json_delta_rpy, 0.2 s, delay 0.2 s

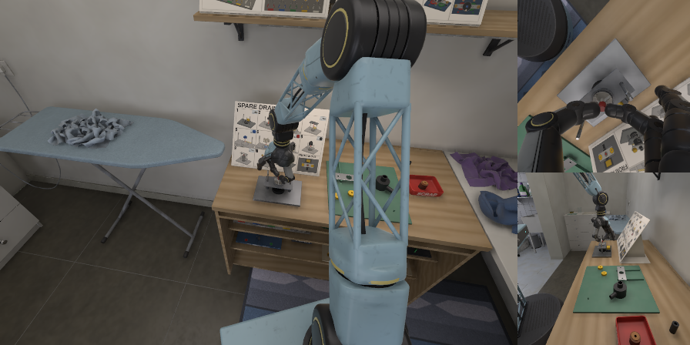R 688 -68 893, 0 0 -100, 93 36 0, 6, tips 0 -18 158, 30 95 176, 0 12 160, -30 95 176. Camera 19 184 1638, 68 -17 -71, -24 -97 0

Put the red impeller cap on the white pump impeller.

{"arm": {"grip": 0.00, "thumb": {"thumb_x": 0.0, "thumb_y": -8.0, "thumb_z": 4.7}, "middle": {"middle_x": 0.0, "middle_y": 11.8, "middle_z": 6.7}}}
